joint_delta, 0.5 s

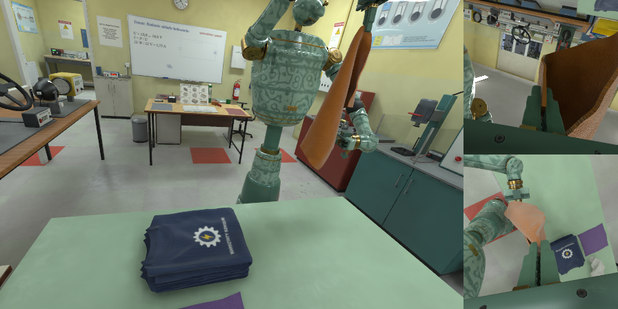R joints 132 -2 -95 60 -102 124 -59, 421 44 1622, 18 0 -98, 97 -18 17, 3. L joints 36 25 -56 61 -71 93 45, 388 42 1181, -30 -95 -5, 95 -30 -1, 3. Torso joints 649. Base. Camera 1136 -639 1459, -86 29 -41, 26 96 13

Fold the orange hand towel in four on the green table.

R485525525529470516663498 L485569517623490425601497
